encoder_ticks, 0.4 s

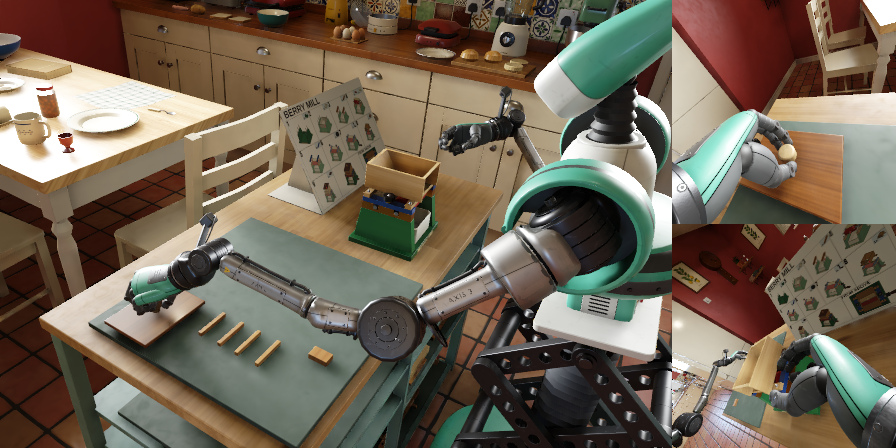R joints 11 23 42 103 100 -98 31, 414 -337 208, -8 99 -12, 99 6 -14, 36, tips 15 21 124, 23 72 125, 6 72 125, -10 40 66, -22 39 59. L joints 52 33 -17 58 24 -50 40, 720 432 49, 30 -17 -94, -80 -58 -15, 21, tips 15 -28 124, 24 -64 126, 6 -65 125, -10 -40 65, -21 -39 59. Torso joints 220. Base. Camera 28 938 738, 43 -74 -52, -85 -53 5
2177,2310,2526,3216,3185,932,2400,36,15,21,124,23,72,125,6,72,125,-10,40,66,-22,39,59,2637,2422,1857,2712,2317,1474,2504,21,15,-28,124,24,-64,126,6,-65,125,-10,-40,65,-21,-39,59,220,0,0,2048

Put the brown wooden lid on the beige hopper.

2176,2310,2527,3216,3186,931,2400,36,15,21,124,23,72,125,6,72,125,-10,40,66,-21,39,59,2643,2430,1861,2736,2319,1444,2506,5,17,-49,118,22,-52,122,6,-55,122,-10,-40,61,-20,-39,56,220,0,0,2048
